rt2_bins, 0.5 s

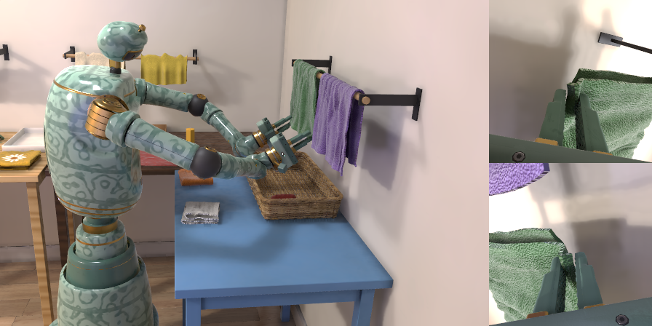R 723 -136 291, 85 -1 53, 53 1 -85, 12. L 718 91 289, 85 -1 53, -53 2 85, 12. Base. Camera 253 -1606 715, 16 93 -33, 99 -16 4

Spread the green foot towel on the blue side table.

0 130 128 124 128 128 128 241 129 128 124 129 129 128 240 128 128 128
